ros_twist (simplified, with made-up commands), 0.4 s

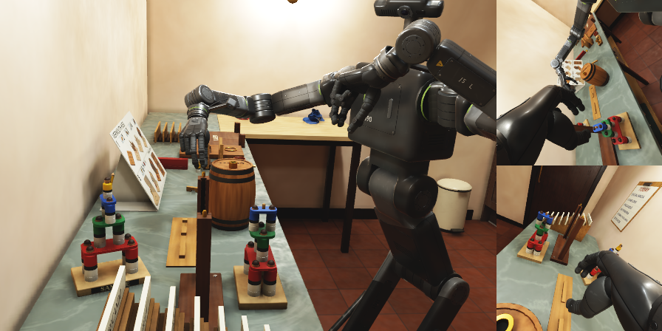R 541 -165 231, -3 28 -96, 52 82 23, 50, tips 15 14 125, 24 79 125, 6 79 125, -10 40 66, -21 39 60. L 358 241 422, 34 -11 -93, 3 99 -11, 35, tips 15 -22 124, 24 -72 126, 6 -72 125, -10 -40 66, -21 -39 60. Base. Camera 948 1042 602, -40 -87 -28, -91 40 5

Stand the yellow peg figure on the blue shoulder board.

right_twist: {linear: {x: 0.007, y: -0.227, z: -0.072}, angular: {x: -0.05, y: -0.13, z: -0.43}}
right_gripper: {position: 0.050}
right_thumb: {thumb_x: 0.000, thumb_y: 0.000, thumb_z: 0.000}
right_index: {index_x: 0.000, index_y: 0.000, index_z: 0.000}
right_middle: {middle_x: 0.000, middle_y: 0.000, middle_z: 0.000}
right_ring: {ring_x: 0.000, ring_y: 0.000, ring_z: 0.000}
right_little: {little_x: 0.000, little_y: 0.000, little_z: 0.000}
left_twist: {linear: {x: 0.000, y: -0.002, z: 0.000}, angular: {x: 0.00, y: 0.00, z: 0.00}}
left_gripper: {position: 0.035}
left_thumb: {thumb_x: 0.000, thumb_y: 0.000, thumb_z: 0.000}
left_index: {index_x: 0.000, index_y: 0.000, index_z: 0.000}
left_middle: {middle_x: 0.000, middle_y: 0.000, middle_z: 0.000}
left_ring: {ring_x: 0.000, ring_y: 0.000, ring_z: 0.000}
left_little: {little_x: 0.000, little_y: 0.000, little_z: 0.000}
cmd_vel: {linear: {x: 0.000, y: 0.000}, angular: {z: 0.000}}
